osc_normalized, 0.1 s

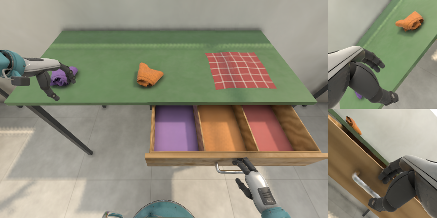R 285 -259 744, 59 6 -81, 80 8 59, 47, tips 15 14 124, 22 77 125, 6 76 124. L 509 335 931, 0 0 -100, -97 24 0, 65, tips 15 -7 125, 21 -87 125, 4 -87 125. Base. Head 0 54. Camera 168 0 1286, 58 0 -81, 0 -100 0

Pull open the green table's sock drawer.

[0.011, -0.007, 0.100, 0.004, -0.049, 0.017, -0.40, 0.000, 0.000, 0.000, 0.000, 0.007, 0.000, -0.004, 0.012, -0.002, 0.039, -0.041, -0.007, -0.001, 0.000, 0.016, -0.37, 0.000, 0.000, 0.000, 0.000, 0.000, 0.000, 0.000, 0.000, 0.000, 0.000, 0.000, 0.000, 0.000, 0.000]
